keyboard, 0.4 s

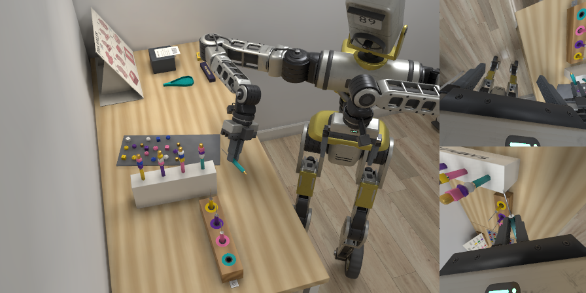R 23 933 923, -23 89 -39, 76 41 50, 12. L 317 773 764, 0 100 0, -96 0 28, 110. Base. Camera 1113, -1 69 72, 100 2 0

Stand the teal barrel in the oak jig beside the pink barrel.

R> d8 r6 s68 k1 q20 j21 x12
